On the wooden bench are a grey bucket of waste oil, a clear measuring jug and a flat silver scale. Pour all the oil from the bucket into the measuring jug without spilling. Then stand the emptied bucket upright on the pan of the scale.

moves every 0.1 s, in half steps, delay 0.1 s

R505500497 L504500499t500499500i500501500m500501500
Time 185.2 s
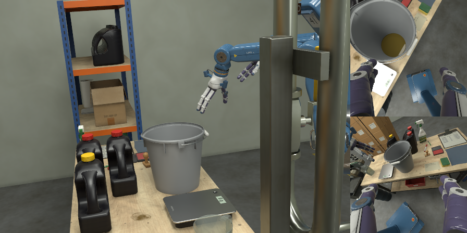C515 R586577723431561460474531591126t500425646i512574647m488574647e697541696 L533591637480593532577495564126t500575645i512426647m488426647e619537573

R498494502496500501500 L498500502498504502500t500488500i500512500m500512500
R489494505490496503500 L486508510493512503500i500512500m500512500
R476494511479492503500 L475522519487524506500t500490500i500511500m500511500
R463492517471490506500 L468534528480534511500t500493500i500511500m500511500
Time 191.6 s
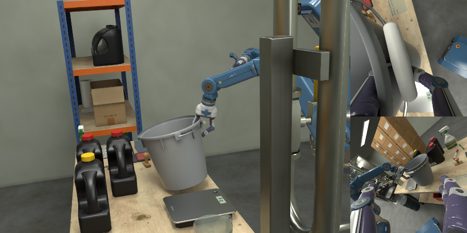C515 R566572729439526425454566560126t500425646i512574647m488574647e664562714 L520623644479596519596524485000t500508644i512488647m488494645e604545589

L500442441488538496500
L503448440488536496500
L503452436488536496500
L504456434490536497500
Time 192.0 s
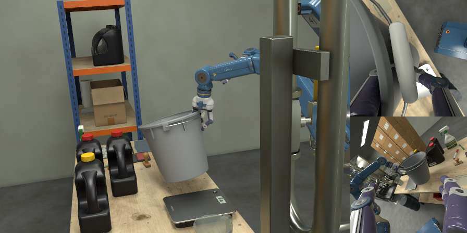C515 R566572730439526425454566560126t500425646i512574647m488574647e664562714 L519613632490598516590516458000t500508644i512489647m488493646e600545581

L506460434490536497500
L508462434491536495500
L508462430489536494500
L506464428488536496500
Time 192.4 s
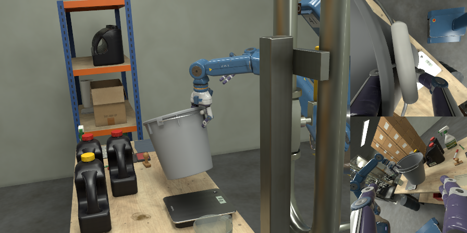C515 R566572729439526425454566560126t500425646i512574647m488574647e664562714 L519606618500600510576506435000t500508644i512490647m488492646e597546574

L508466428490534497500
L508468428491534495500
L509468426489534494500
L509470426487536494500
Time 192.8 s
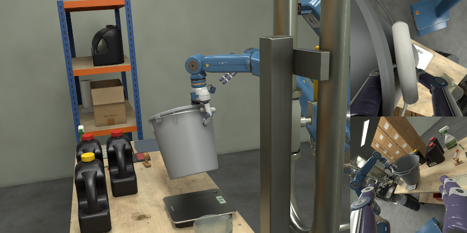C515 R566572729439526425454566560126t500425646i512574647m488574647e664562714 L520600604508600501557496418000t500508644i512490647m488492646e595548569

L509470426487534494500i500524486m500521488
L509468425487534494500
L507466424484534496500
L505466424484534496500
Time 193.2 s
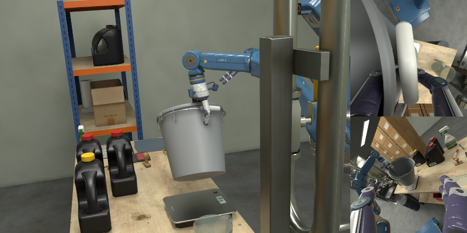C515 R566572730439526425454566560126t500425646i512574647m488574647e664562714 L520594588512599488534484407000t500508644i512491646m488492646e593549565

L503466424482534495500
L501464423480532497500
L499462423478530497500
L497458421478532499500
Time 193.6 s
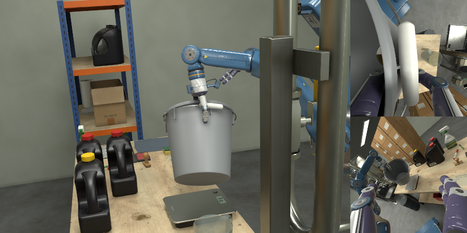C515 R566572729439526425454566560126t500425646i512574647m488574647e664562714 L519588572511595471511470405000t500508644i512491646m488491646e592549562

L493458422478530501500
L489456420476530501500
L488454417476528501500
L486450415473528502500
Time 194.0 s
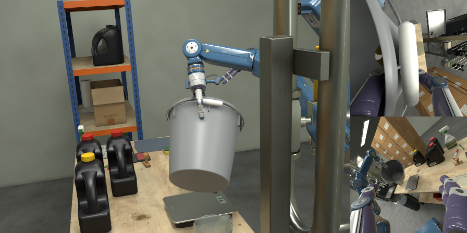C515 R566572729439526425454566560126t500425646i512574647m488574647e664562714 L515579555504589454490455411000t500508644i512491646m488491646e592550559

L484448413471528502500
L483448411471528502500t500473483i500523487m500524487
L481446408471526502500
L479446406471526504500
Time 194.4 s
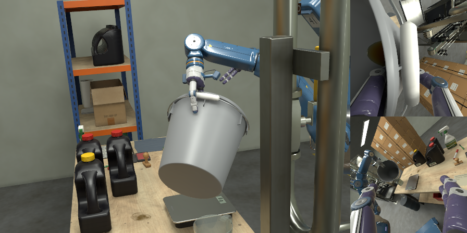C515 R566572729439526425454566560126t500425646i512574647m488574647e664562714 L509569537493579439474440425000t500507644i512491646m488491646e592550555

L479448406471526504500
L481452406471524502500
L483454409471522502500
L484460413473518502500
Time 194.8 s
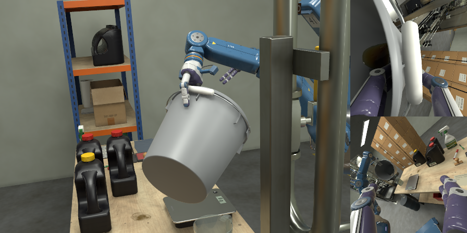C515 R566572729439526425454566560126t500425646i512574647m488574647e664562714 L503560517481566428463427443000t500507644i512491646m488491646e593552549

L485464419475516502500
L488470430477516503500
L493476438479514503500
L496480447484512502500
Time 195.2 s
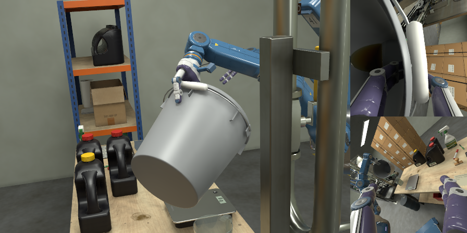C515 R566572729439526425455566560126t500425646i512574647m488574647e664562714 L497553500471555421457419459000t500508644i512491646m488491646e592555543

L498484457488508502500
L501490466490506503500
L506492475492506501500
L509494483494504501500
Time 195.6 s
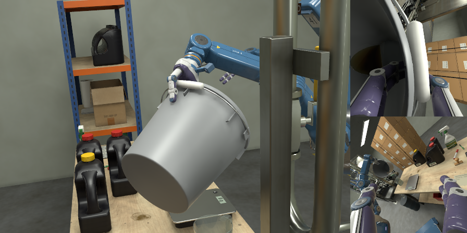C515 R566572729439526425455566560126t500425646i512574647m488574647e664562714 L494551491466548419456416468000t500508644i512491646m488492646e591557539

L511496492496502501500
hold
hold
hold
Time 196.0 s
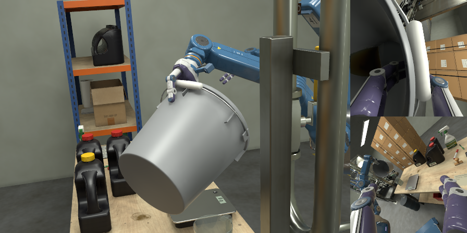C515 R566572729439526425455566560126t500425646i512574647m488574647e664562714 L494550490465547419455415471000t500508645i512491646m488492646e592557538

L514498500
L514498500498500500500
hold
L516498500
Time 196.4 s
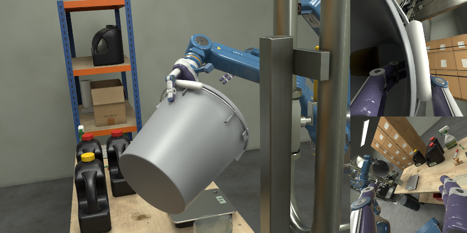C515 R566572729439526425455566560126t500425646i512574647m488574647e664562714 L493550490465547419455415471000t500508645i512491646m488492646e591557538

hold
hold
hold
hold
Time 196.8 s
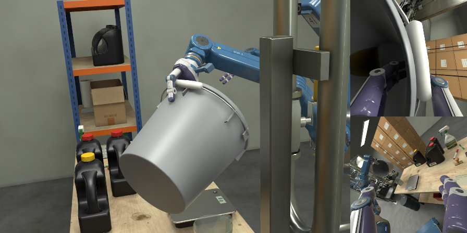C515 R566572729439526425455566560126t500425646i512574647m488574647e664562714 L494550490465546419455415471000t500508645i512491646m488492646e592557538

R510504497 L514502500
R510512497e455562516 L514512500e462526541
R511528495e455578516 L514526500e459542543
R511544495e455590516 L514542502e462554539
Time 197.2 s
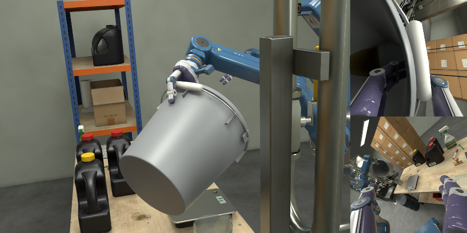C515 R566574729439526425454566560126t500425646i512574647m488574647e664562714 L494552489465547419455415471000t500508645i512491646m488492646e592558537

R509556495e457592516 L514552502e469556530
R508554497e457592516 L514552500e469556530
R510546497e455590516 L514546498e467554534
R510542497e455590516 L514540500e464554539
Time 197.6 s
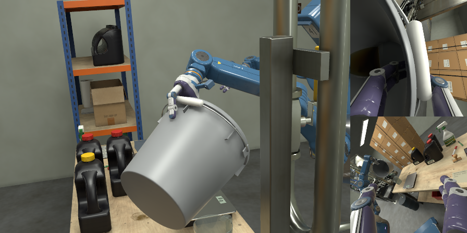C515 R566585729439526425455566560126t500425646i512574647m488574647e664571714 L494563490465547419455415471000t500508645i512490646m488492645e592567536

R510540497e455588516 L514538500e464552539
R508540497e455588516 L514538502e464552539
R508542497e455588516 L514540500e464552537
R509540495e458588514 L512538500e464552539
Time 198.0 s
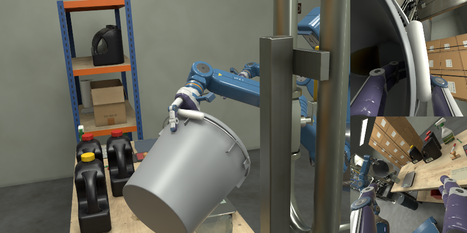C515 R566594729439526425455566560126t500425646i512574647m488574647e664580714 L494572490465547419455415471000t500508645i512491646m488492645e592576536

R511532495e456588514 L512530500e459554545
R510518497e455580516 L514516500e457544548
hold
hold
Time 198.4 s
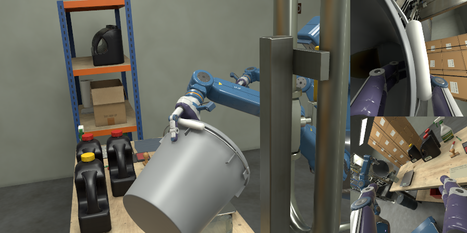C515 R566599729439526425455566560126t500425646i512574647m488574647e664589714 L494577489465547419455415471000t500508645i512490646m488492645e591584538

L514498500
hold
R509500495
hold
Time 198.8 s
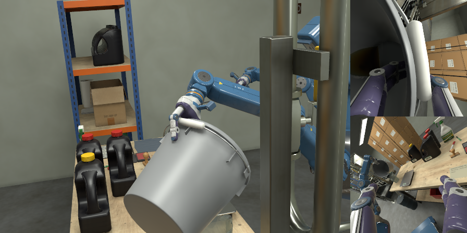C515 R566599729439526425455566560126t500425646i512574647m488574647e664589714 L494577489465547419455415471000t500508645i512490646m488492645e591584538

hold
hold
hold
L512500498
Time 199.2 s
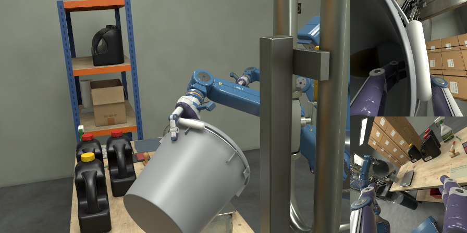C515 R566599729439526425455566560126t500425646i512574647m488574647e664589714 L494577490465547419455415471000t500508645i512490646m488492645e591584538

L509502495498500500500
L507506491m500522488
L506508489496502499500
L506508485
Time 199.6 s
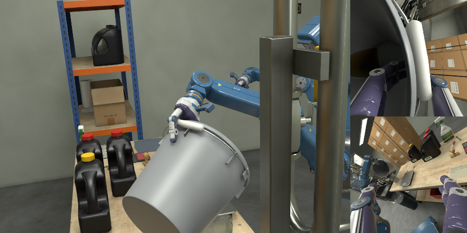C515 R566599729439526425455566560126t500425646i512574647m488574647e664589714 L493578488465546419455416471000t500508645i512490646m488492645e590585538

L509506481494500501500
L513508478492496503500
L515508478490494503500
L514508474490492503500
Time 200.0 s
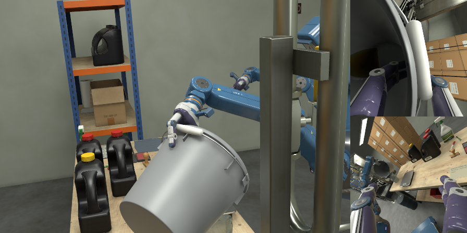C515 R566599729439526425455566560126t500425646i512574647m488574647e664589714 L492580484465543417456414475000t500508645i512490646m488492645e591586535

L514508472487490504500
L516508470485488506500
L520506471485486506500
L524508471487484504500
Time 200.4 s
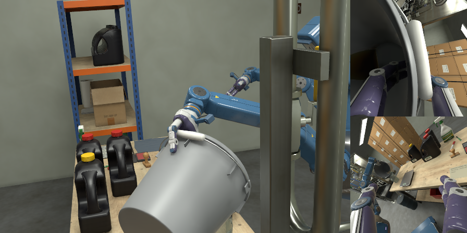C515 R566599729439526425455566560126t500425646i512574647m488574647e664589714 L493582478470534411460411479000t500508644i512490646m488492645e590589532

L524506477490484503500
L522502485490486503500
L522498491492490503500
L521498497492492503500
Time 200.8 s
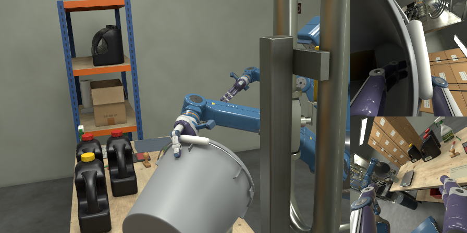C515 R566599729439526425455566560126t500425646i512574647m488574647e664589714 L495583473479528406464409481000t500508644i512490646m488492645e588591531

L520496499493494503500
L520496501496494501500
L518496501496494501500
L518496501
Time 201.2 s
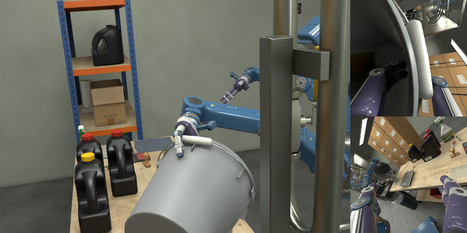C515 R566599729439526425455566560126t500425646i512574647m488574647e664589714 L497583473483525405466408482000t500508644i512490646m488492645e588592531

L518496501496496501500
L520496501496496501500m500521490
L518496501496496501500
L518496501496496501500
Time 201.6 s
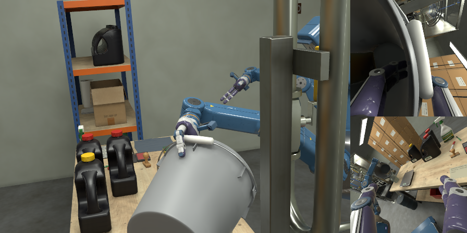C515 R566599729439526425455566560126t500425646i512574647m488574647e664589714 L498583473485523404467407483000t500508644i512490646m488492645e588592531

L518496501494494501500
L518496501
L518496501496496501500
L518496501496496501500
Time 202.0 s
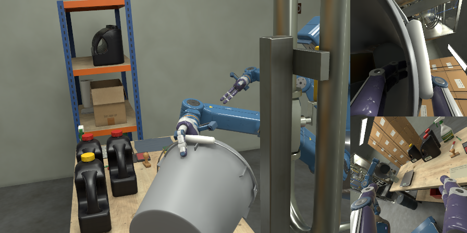C515 R566599729439526425455566560126t500425646i512574647m488574647e664589714 L499583473487521403468407484000t500508644i512490646m488492645e588592531

L518496501496496501500
L518496501496496499500
L518496501496494499500
L518496501494494501500
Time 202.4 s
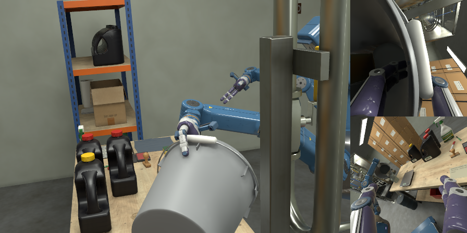C515 R566599729439526425455566560126t500425646i512574647m488574647e664589714 L500583473490520403469406484000t500508644i512490646m488492645e588592531

L516494502
L518496501496496501500
L518496503496496501500
L518496503496496499500
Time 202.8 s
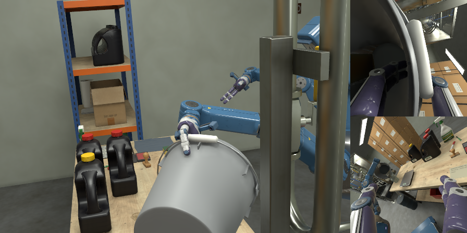C515 R566599729439526425455566560126t500425646i512574647m488574647e664589714 L501582474493518402471406485000t500508644i512490646m488492645e587592531

L518496503496496499500
L518496503496496501500
L518496503494494501500
L518494501
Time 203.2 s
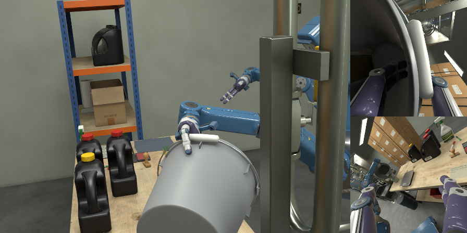C515 R566599729439526425455566560126t500425646i512574647m488574647e664589714 L502582474495516401472405486000t500508644i512490646m488492645e587592532

L518494503496496499500
L520496503496496501500
L520496503496494501500
L518496501496494501500
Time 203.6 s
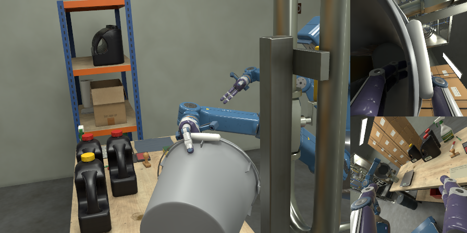C515 R566599729439526425455566560126t500425646i512574647m488574647e664589714 L503582475498514401473405487000t500508644i512490646m488492645e587592532

L516496502496496499500
L516498502494496499500
L518496503i500525487
L518496503496496501500
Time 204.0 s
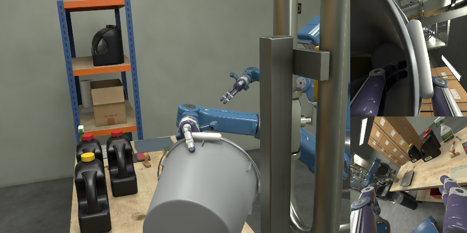C515 R566599729439526425455566560126t500425646i512574647m488574647e664589714 L504581475501512401473404488000t500508644i512490646m488492645e586593533

L518496503496496501500
L518496503496496499500
L518498503496496499500
L516496502496496499500
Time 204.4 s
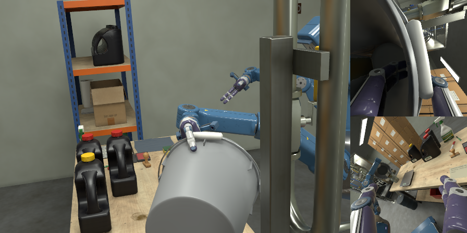C515 R566599729439526425455566560126t500425646i512574647m488574647e664589714 L505581476504510401474404489000t500508644i512490646m488492645e586593533

L516496502496496501500
L516496504496496501500
L516498504494496499500
L518496505
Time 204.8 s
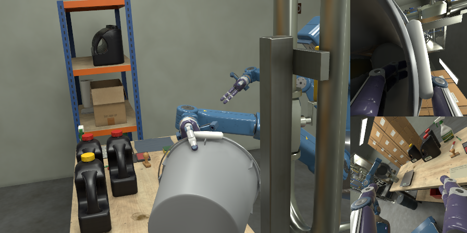C515 R566599729439526425455566560126t500425646i512574647m488574647e664589714 L506581477506508401475404491000t500508644i512490646m488492645e585593533

L518498505496498499500
L518496505496496501500
L517496507494496501500
L515496508494496501500
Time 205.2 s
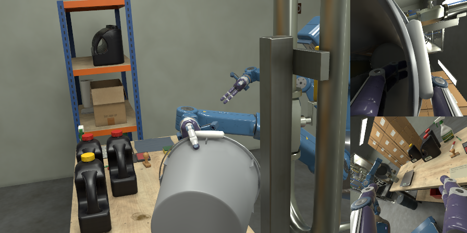C515 R566599729439526425455566560126t500425646i512574647m488574647e664589714 L507580478508506400475403492000t500508644i512490646m488492645e585593533

L515498508494496501500
L517498511494496501500
L518496513492496499500
L518494513492496499500
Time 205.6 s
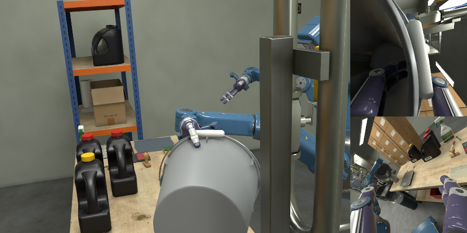C515 R566599729439526425455566560126t500425646i512574647m488574647e664589714 L507581481510502401476403495000t500508644i512490646m488492645e585593534

L518492515492494501500
L516494518490496503500
L515492522488498502500
L515492524486502500500
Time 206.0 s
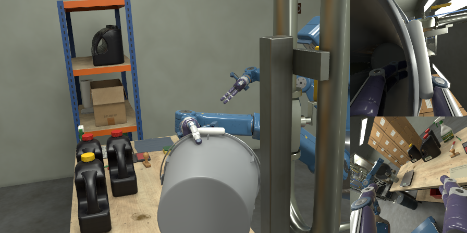C515 R566599729439526425455566560126t500425646i512574647m488574647e664589714 L508580485513497401477403500000t500508644i512490646m488492645e585592534

L514492528486504500500
L516494531486506502500
L515492535484506502500
L514494530484506502500i500525486m500520490
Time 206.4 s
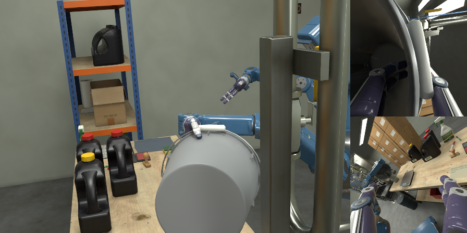C515 R566599729439526425455566560126t500425646i512574647m488574647e664589714 L509578492509488401479403510000t500508644i512490646m488492645e587591533

L513494524488504502500
L512496514492504503500
L511496510492502501500
L512496504
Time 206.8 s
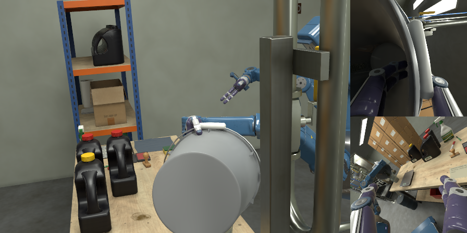C515 R566599729439526425455566560126t500425646i512574647m488574647e664589714 L510578497505481402481403518000t500508644i512490646m488492645e589590531

L510496501494500499500
L510496499
hold
hold
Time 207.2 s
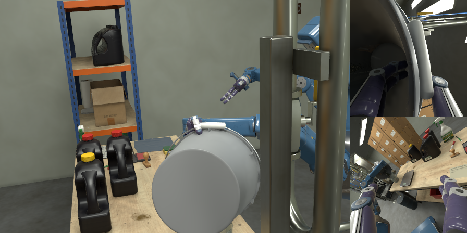C515 R566599729439526425455566560126t500425646i512574647m488574647e664589714 L510578498505479402481404520000t500508644i512490646m488492645e589590531

hold
hold
L510496497
L510498497
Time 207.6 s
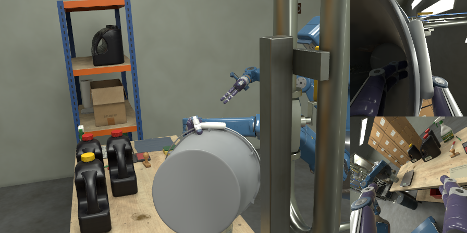C515 R566599729439526425455566560126t500425646i512574647m488574647e664589714 L510578498505479402481404520000t500508644i512490646m488492645e589590531

hold
hold
hold
hold
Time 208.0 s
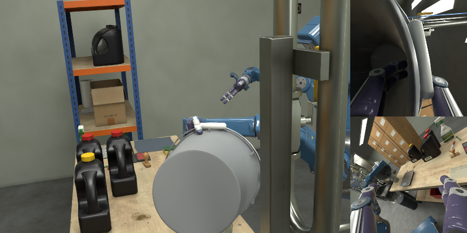C515 R566599729439526425455566560126t500425646i512574647m488574647e664589714 L510578498505479402481404520000t500508644i512490646m488492645e589590531

hold
hold
hold
hold
